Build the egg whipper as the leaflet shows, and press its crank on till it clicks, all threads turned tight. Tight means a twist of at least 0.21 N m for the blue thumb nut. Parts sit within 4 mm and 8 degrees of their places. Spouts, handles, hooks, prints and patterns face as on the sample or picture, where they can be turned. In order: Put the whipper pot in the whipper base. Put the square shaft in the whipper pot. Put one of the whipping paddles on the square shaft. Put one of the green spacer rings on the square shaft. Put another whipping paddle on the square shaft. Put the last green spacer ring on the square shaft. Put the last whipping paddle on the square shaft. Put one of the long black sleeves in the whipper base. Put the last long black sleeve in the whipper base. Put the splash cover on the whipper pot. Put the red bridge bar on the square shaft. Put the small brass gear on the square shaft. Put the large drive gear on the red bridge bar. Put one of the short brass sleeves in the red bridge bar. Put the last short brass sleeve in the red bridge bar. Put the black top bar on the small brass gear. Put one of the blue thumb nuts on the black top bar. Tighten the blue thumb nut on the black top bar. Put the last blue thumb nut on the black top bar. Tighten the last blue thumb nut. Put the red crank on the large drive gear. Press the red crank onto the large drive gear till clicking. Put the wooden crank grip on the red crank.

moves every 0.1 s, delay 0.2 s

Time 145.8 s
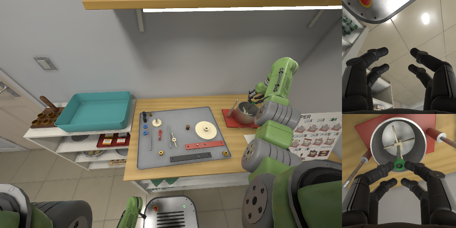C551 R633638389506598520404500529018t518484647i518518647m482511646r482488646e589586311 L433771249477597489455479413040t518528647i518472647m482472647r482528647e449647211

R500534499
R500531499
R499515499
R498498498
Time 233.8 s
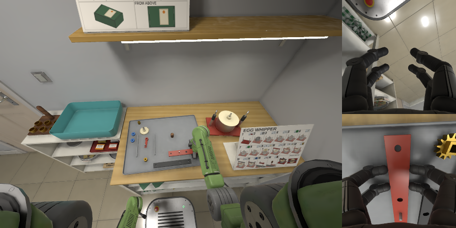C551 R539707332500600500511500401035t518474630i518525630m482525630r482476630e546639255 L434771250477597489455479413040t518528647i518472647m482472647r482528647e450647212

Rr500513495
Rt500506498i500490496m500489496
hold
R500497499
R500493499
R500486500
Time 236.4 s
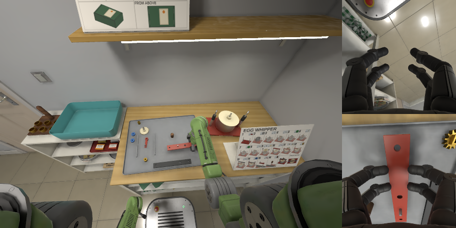C551 R537697340500600500511500401030t518476630i518522629m482523630r482477630e545636263 L434771249477597489455479413040t518528647i518472647m482472647r482528647e450647211

R505495483
R500501500
R495508516
R493514522
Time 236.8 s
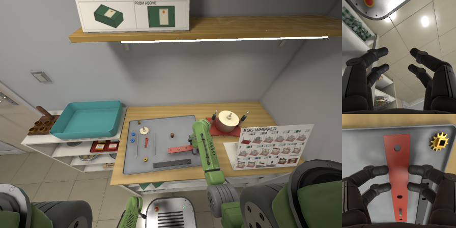C551 R538696335500600501511501401030t518476630i518522629m482523630r482477631e546636259 L433771250477597489455479413040t518528647i518472647m482472647r482528647e450647213

R494518518
R497517509
R499512502
R501509498
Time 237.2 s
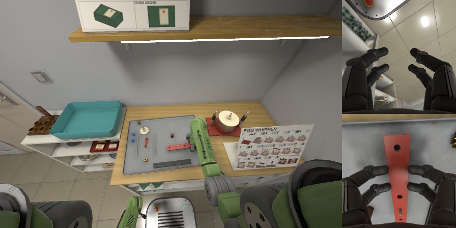C551 R536703342500600500511500401030t518476630i518522629m482523630r482477631e545637265 L434771249477597489455479413040t518528647i518472647m482472647r482528647e450647211

R501508498501500500500t500503498i500493497m500492496r500510495
Rt500501499i500497499m500497499r500504498
Rt500499500i500501500m500501500r500499500
R500502499t500498500i500502500
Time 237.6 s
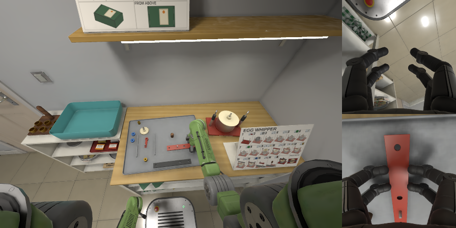C551 R536706343500600500511500401030t518476630i518522630m482523629r482477630e545638266 L434771250477597489455479413040t518528647i518472647m482472647r482528647e450647212

Rt500497500i500503500m500503500r500498500
Rt500497500i500503500m500503501r500497501
Rt500495500i500506500m500507500r500493500
Rt500496501i500506501m500506501r500492501
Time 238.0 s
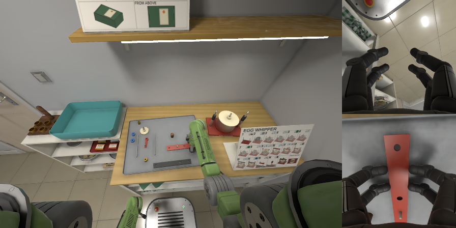C551 R536706342500600500511500401035t518473630i518525630m482525630r482475630e545638265 L434771249477597489455479413040t518528647i518472647m482472647r482528647e450647212

Rr500495500
hold
hold
Ri500501500
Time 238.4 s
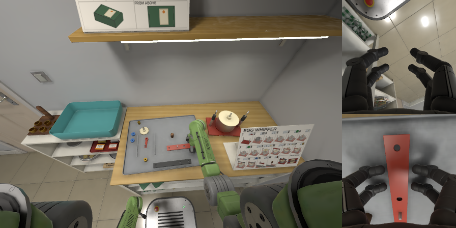C551 R536706342500600500511500401045t519469631i518530630m482530630r482469631e545638265 L434771249477597489455479413040t518528647i518472647m482472647r482528647e450647212

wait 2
R494496499
R487493498
R479494497500499500500
R475498497
R474502497
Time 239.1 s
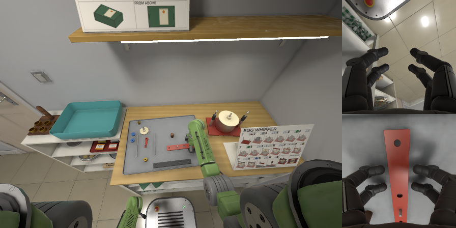C551 R532705342500600500511500401046t519469631i518531630m482530630r482469631e544637265 L433771249477597489455479413040t518528647i518472647m482472647r482528647e450647212

R477504497
R486507498
R495507499
hold
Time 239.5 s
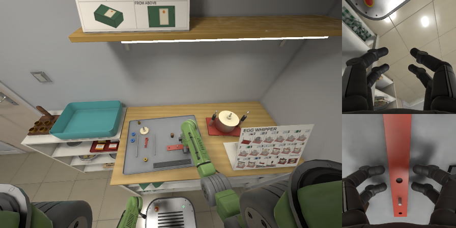C551 R523706341500600500512500401046t519469631i518531630m482530630r482469631e542637266 L434771249477597489455479413040t518528647i518472647m482472647r482528647e450647212

R500502499
hold
Ri500500501m500501501r500500501
Rt500504500i500498501m500498501r500502501
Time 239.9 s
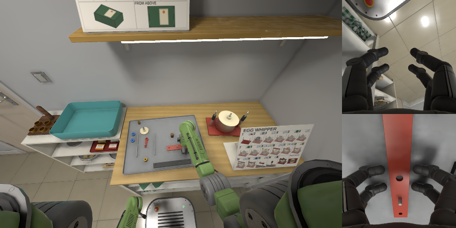C551 R522707341500600500512500401046t519469631i518531630m482530630r482469630e542637267 L434771250477597489455479413040t518528647i518472647m482472647r482528647e450647212

Rt500506500i500495501m500496501r500505501
Rm500495500r500505500
Rt500504500i500495500m500495500r500505500
R501501499i500495500m500495500r500505500
Ri500495500m500495500r500505500
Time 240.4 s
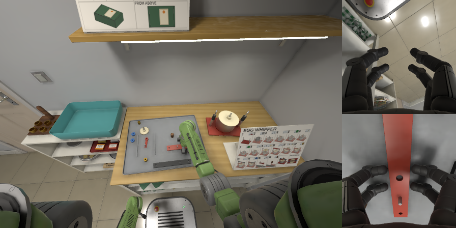C551 R522707341500600500512500401036t519475631i518527630m482527630r482473630e542637267 L434771250477597489455479413040t518528647i518472647m482472647r482528647e450647212

Rt500497500i500501500m500501500r500505500
Rt500499499i500498499m500498499r500502499
Rt500503498i500493497m500493497r500507497
Rt500507497i500487495m500487495r500512495
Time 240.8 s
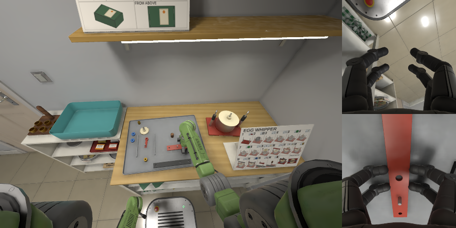C551 R522707341500600500512500401035t519474631i518525630m482525630r482476631e542637266 L434771249477597489455479413040t518528647i518472647m482472647r482528647e450647212

Rt500507497m500487495r500512495
hold
Rm500489496r500512495
Rt500506498
hold
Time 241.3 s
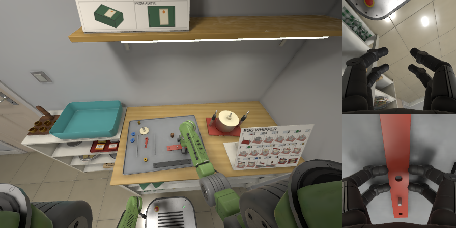C551 R522707341500600500512500401031t519476630i518523629m482523629r482477630e542637266 L434771249477597489455479413040t518528647i518472647m482472647r482528647e450647212

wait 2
R500497499
R500493499
R500486500
R500482500
R500482499
R500486499
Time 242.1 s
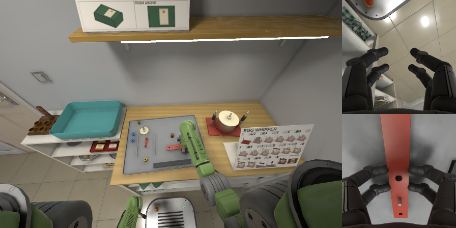C551 R522704341500600500512500401031t519476630i518523629m482523630r482477630e542636266 L434771249477597489455479413040t518528647i518472647m482472647r482528647e450647212

R501502499
R500515499
R500503499
R500480500
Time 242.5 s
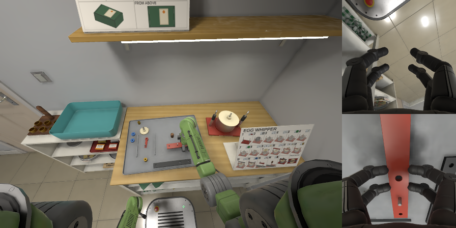C551 R522702340500600500512500401031t519476630i518523629m482523630r482477630e542636266 L434771249477597489455479413040t518528647i518472647m482472647r482528647e450647212

R500474499
R500481499
R500491499
hold
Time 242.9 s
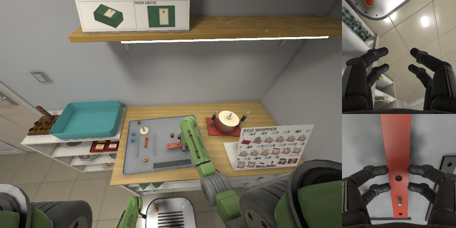C551 R522696340500600500512500401031t519476630i518523629m482523630r482477630e542635266 L434771249477597489455479413040t518528647i518472647m482472647r482528647e450647212

hold
hold
R501488499500503500500
R501474499500508500500
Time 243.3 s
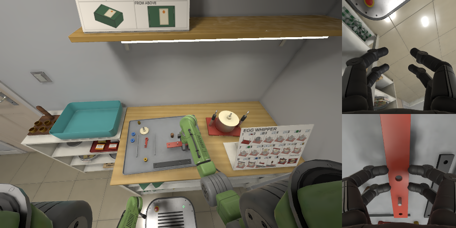C551 R522695341500600500512500401031t519476630i518523629m482523630r482477630e542634266 L434771249477597489455479413040t518528647i518472647m482472647r482528647e450647212

R500457500500515500500
R501447499499522500500
R508442503499531500500
R517446507499537500500
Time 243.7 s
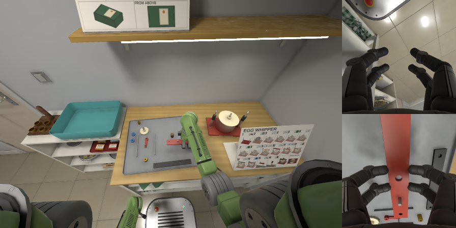C551 R522683341500600500496500400031t519476630i518523629m482523630r482477630e542628267 L434771249477597489455479413040t518528647i518472647m482472647r482528647e450647212

R526456511500540500500
R531468513500540500500
R532477513499541500500
R531482512499541500500
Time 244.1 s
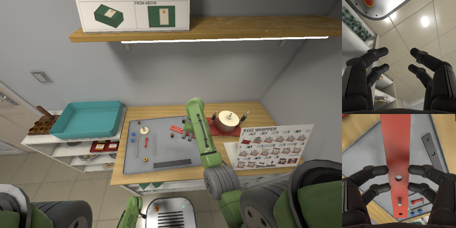C551 R530663344500600500447500415031t519476630i518523629m482523630r482477630e543617271 L434771249477597489455479413040t518528647i518472647m482472647r482528647e450647212

R530486512500541500500e508489513
R529489512500540499500e508495513
R529490512500540499500e508494513
R528491511500541500500
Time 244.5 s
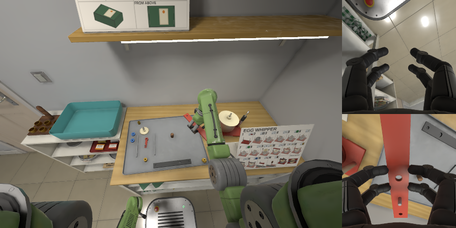C551 R542656350499600500409499459031t519476630i518523629m482523630r482477630e546611276 L434771249477597489455479413040t518528647i518472647m482472647r482528647e450647212

R528492511500541500500
R529493511500541500500
R530492512500540499500
R530492512500540499500
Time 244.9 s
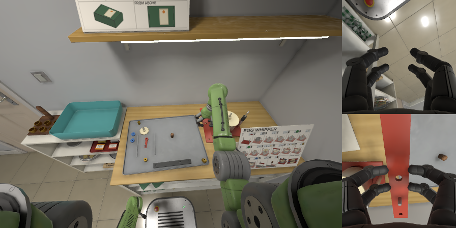C551 R554653355499600499401499517031t519476630i518523629m482523630r482477630e550607281 L434771249477597489455479413040t518528647i518472647m482472647r482528647e450647212

R531492513500541499500
R534492514500541500500
R538490515500540499500
R541489517500540499500e519489522
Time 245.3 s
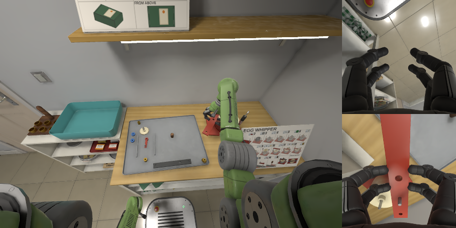C551 R567651361499600499428500569031t519476630i518523629m482523630r482477630e556600288 L433771249477597489455479413040t518528647i518472647m482472647r482528647e450647212

R548490520500538499500e524492527 Le500502499
R553492522500536499500e528493530 Le500501501
R551496521501529499500e528490528
R543502518501521499500e524495523 Le500500501
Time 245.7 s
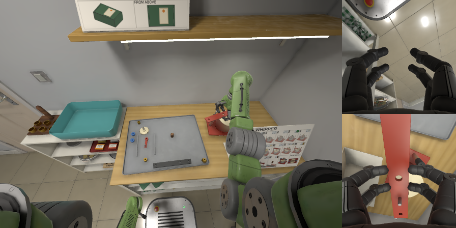C551 R586647369498600498476501597031t519476630i518523629m482523630r482477630e566595299 L434770249477597489455479413040t518528647i518472647m482472647r482528647e450647211

R529507512501513499500e517504515 Le500500501
R515509506501507499500
R504507501501503499500
hold
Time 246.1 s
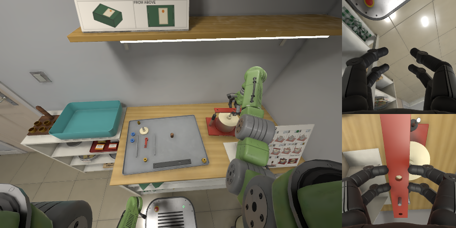C551 R602649375498600498504502600031t519476630i518523629m482523630r482477630e573594306 L433771249477597489455479413040t518528647i518472647m482472647r482528647e449647211

hold
hold
hold
hold
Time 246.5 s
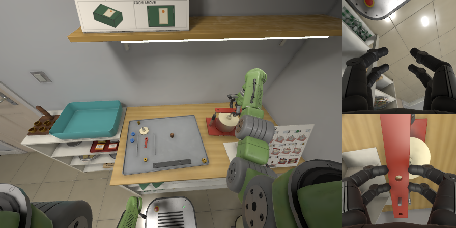C551 R603650376499600499506501600031t519476630i518523629m482523630r482477630e573595306 L433771249477597489455479413040t518528647i518472647m482472647r482528647e449647211

hold
R498498498
hold
hold
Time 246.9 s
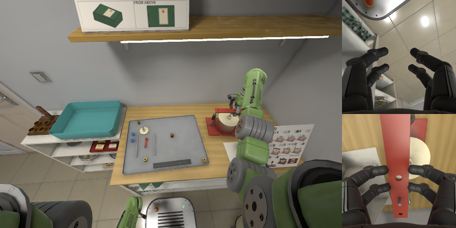C551 R602650376499600499506501600031t519476630i518523629m482523630r482477630e573595306 L433771249477597489455479413040t518528647i518472647m482472647r482528647e449647211

hold
R502500507
R503501512
R500499504
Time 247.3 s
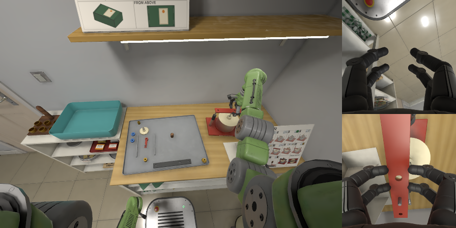C551 R603651377499600499506501600031t519476630i518523629m482523630r482477630e573595307 L433771249477597489455479413040t518528647i518472647m482472647r482528647e449647211

R497498493
R500501500
R505507514501501500500
R505510516
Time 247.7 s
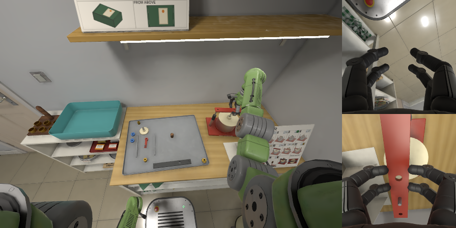C551 R603652378499600499506501600031t519476630i518523629m482523630r482477630e574594308 L433771249477597489455479413040t518528647i518472647m482472647r482528647e449647211

R502510509
R500506503
hold
hold
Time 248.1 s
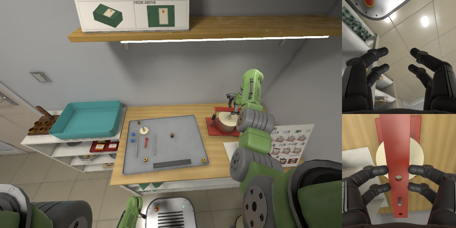C551 R604656383499600499506501600031t519476630i518523629m482523630r482477630e575593312 L433771249477597489455479413040t518528647i518472647m482472647r482528647e449647211

hold
hold
hold
R499500499
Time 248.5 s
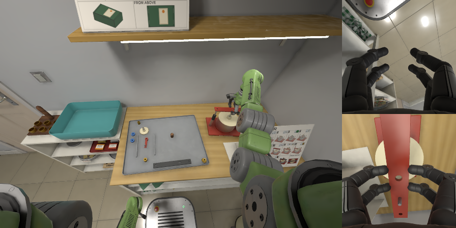C551 R605656383499600499506501600031t519476630i518523629m482523630r482477630e575593312 L433771249477597489455479413040t518528647i518472647m482472647r482528647e449647211

R499502499
R499504499t500507497r500512496
R499504498
R498499498
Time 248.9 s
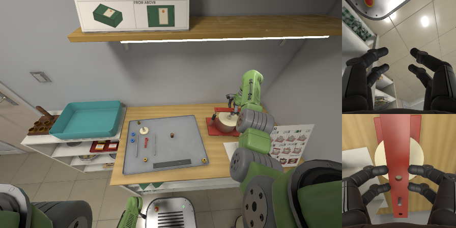C551 R605657383499600499506501600031t519476630i518523629m482523630r482477630e575594312 L433771249477597489455479413040t518528647i518472647m482472647r482528647e449647211

R498494498
R499494499
R499498499
R499502499
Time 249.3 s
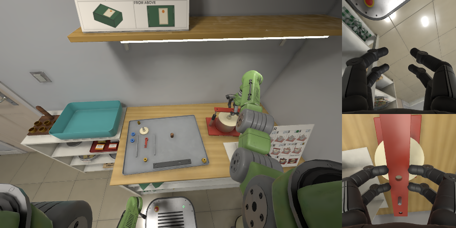C551 R604657383499600500506501600031t519476630i518523629m482523630r482477630e575594312 L433771249477597489455479413040t518528647i518472647m482472647r482528647e449647211

R499504499
hold
hold
hold
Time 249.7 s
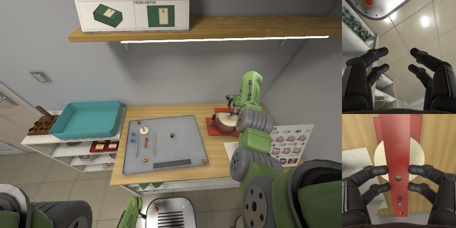C551 R604658383499600499506501600031t519476630i518523629m482523630r482477630e575594312 L433771249477597489455479413040t518528647i518472647m482472647r482528647e449647211

hold
hold
R499498498
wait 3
R498502498
R498506498
R499504499
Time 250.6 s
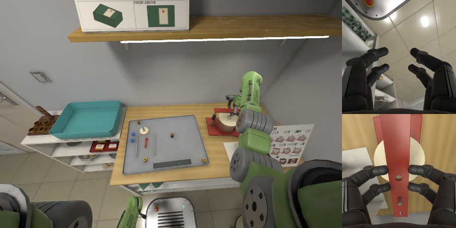C551 R604659383499600499506501600031t519476630i518523629m482523630r482477630e575595312 L433771249477597489455479413040t518528647i518472647m482472647r482528647e449647211

R499499499500500499500
R499496499
R498497498500500499500
R499501498
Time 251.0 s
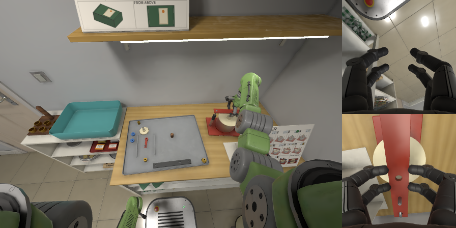C551 R604660383500600499506501600031t519476630i518523629m482523630r482477630e575595312 L433771249477597489455479413040t518528647i518472647m482472647r482528647e449647211

R499505498
R499504499
hold
hold
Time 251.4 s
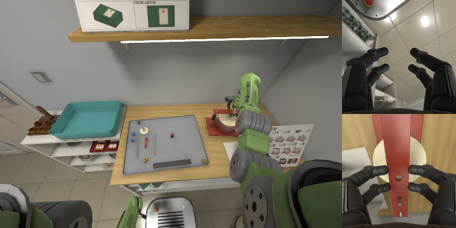C551 R604662383500600499506501600031t519476630i518523629m482523630r482477630e575596312 L433771249477597489455479413040t518528647i518472647m482472647r482528647e449647211

hold
R499503498
R499508498
R499512498
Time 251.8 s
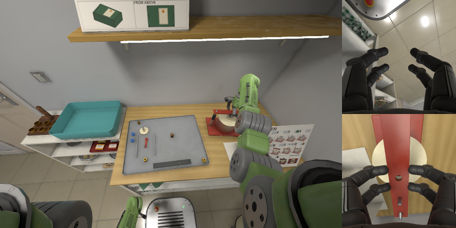C551 R604662383500600499506501600031t519476630i518523629m482523630r482477630e575596312 L433771249477597489455479413040t518528647i518472647m482472647r482528647e449647211

R499511499
R499509499
R499505499
R499496499
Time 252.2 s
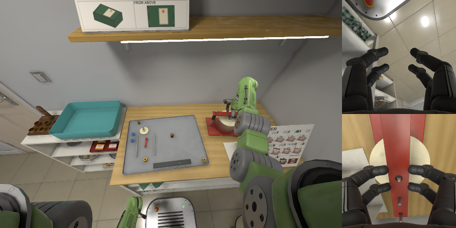C551 R604668383500600499506501600031t519476630i518523629m482523630r482477630e575598312 L433771249477597489455479413040t518528647i518472647m482472647r482528647e449647211

R499488499
R499483498t500506497i500490497r500512494
R499484498
R499493498
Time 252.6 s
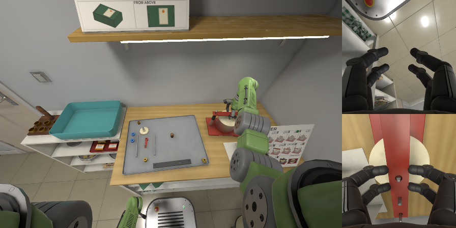C551 R605665383500600499506501600031t519476630i518523630m482523630r482477630e575597312 L433771249477597489455479413040t518528647i518472647m482472647r482528647e449647211

R499503499
R499510499
R499512499
R499511499
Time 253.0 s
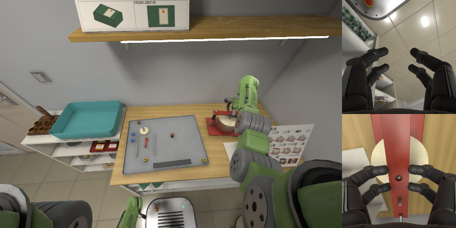C551 R605666383500600499506501600031t519476630i518523630m482523630r482477630e575597312 L433771249477597489455479413040t518528647i518472647m482472647r482528647e449647211

R499509499t500505498i500492497m500491497r500509496
R499505499t500502499i500497499m500497499r500503499
Rt500499500i500501500m500501500r500499500
R499498498t500499500i500501500r500499500
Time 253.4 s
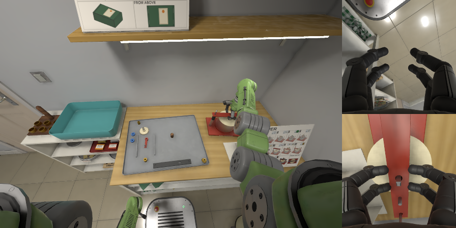C551 R604670383500600499506501600032t519476630i518523630m482524630r482476630e575598313 L433771249477597489455479413040t518528647i518472647m482472647r482528647e449647211

Rt500498500i500502500m500502500r500499500
Rt500498500i500502500m500502500r500498500
Rt500494500i500506500m500505500r500494500
Rt500496500
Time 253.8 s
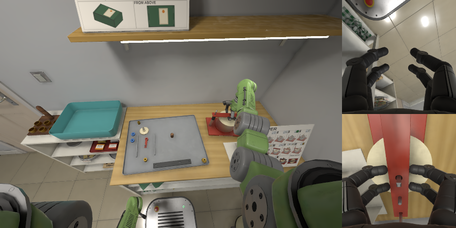C551 R605670383500600499506501600036t519473630i518525631m482526630r482474630e575599312 L433771249477597489455479413040t518528647i518472647m482472647r482528647e449647211

hold
Rt500499501m500502500
hold
R499499499
hold
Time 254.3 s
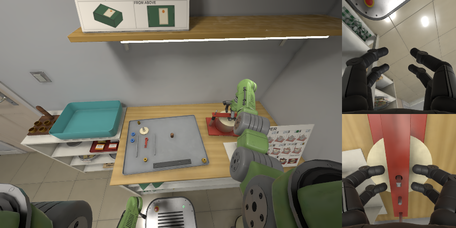C551 R605670383500600499506501600046t519469631i518531631m482531631r482469630e575599312 L433771249477597489455479413040t518528647i518472647m482472647r482528647e449647211

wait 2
R499489498
R499482498e499497500
R499488499e500498501
R499499499e500500502
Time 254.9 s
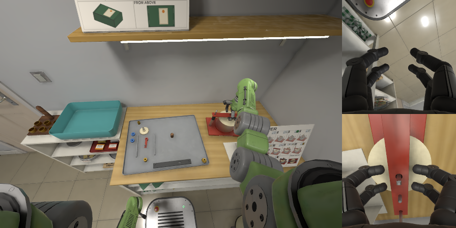C551 R604666383500600499506501600046t519469631i518531631m482531631r482469630e575598312 L433771249477597489455479413040t518528647i518472647m482472647r482528647e449647211

R499496499e500498501
R499488499e500496500
R499483499e500494500
R499484498
